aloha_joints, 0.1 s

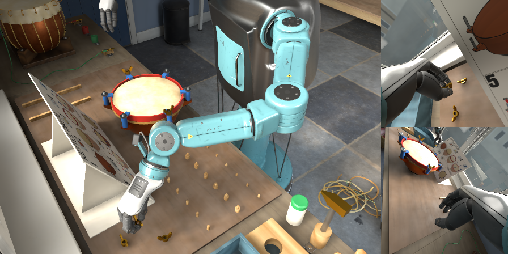R joints 95 77 -67 107 106 -70 -23, 502 -330 211, 0 0 -100, 62 78 0, 26, tips 15 26 125, 24 67 126, 6 67 125. L joints 97 57 -88 72 57 -62 56, 665 477 100, 0 0 -100, -85 -53 0, 8, tips 15 -34 124, 24 -56 125, 6 -58 125. Torso joints 188. Base. Camera 727 934 790, -30 -68 -67, -91 41 -1
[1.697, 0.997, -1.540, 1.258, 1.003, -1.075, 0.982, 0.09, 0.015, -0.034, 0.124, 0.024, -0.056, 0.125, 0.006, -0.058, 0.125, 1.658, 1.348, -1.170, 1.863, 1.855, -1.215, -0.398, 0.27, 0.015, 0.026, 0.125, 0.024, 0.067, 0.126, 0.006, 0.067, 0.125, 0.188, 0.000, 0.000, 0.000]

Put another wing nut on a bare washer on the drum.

[1.815, 1.048, -1.567, 1.484, 1.007, -1.242, 1.092, 0.00, 0.015, -0.040, 0.123, 0.023, -0.054, 0.124, 0.006, -0.054, 0.123, 1.661, 1.347, -1.168, 1.863, 1.855, -1.219, -0.396, 0.28, 0.015, 0.027, 0.125, 0.024, 0.067, 0.126, 0.005, 0.068, 0.126, 0.187, 0.000, 0.000, 0.000]
